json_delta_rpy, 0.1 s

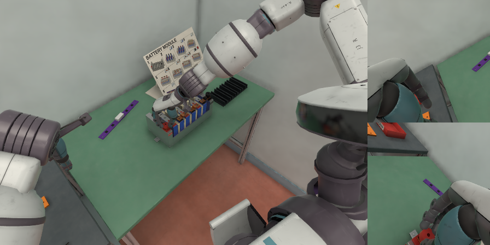R 678 107 153, -1 1 -100, 70 72 0, 15, tips 20 40 153, 35 75 155, 9 77 155. L 541 479 348, 1 0 -100, -93 -36 0, 11, tips 22 -36 153, 23 -81 155, 9 -54 93. Base. Camera 101 331 850, 58 -32 -75, -50 -87 -2

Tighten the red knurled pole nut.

{"right": {"position": {"x": -0.4, "y": -0.1, "z": 0.0}, "rotation": {"roll": -0.2, "pitch": 0.0, "yaw": -2.0}, "grip": 0.01}, "left": {"grip": 0.10}}
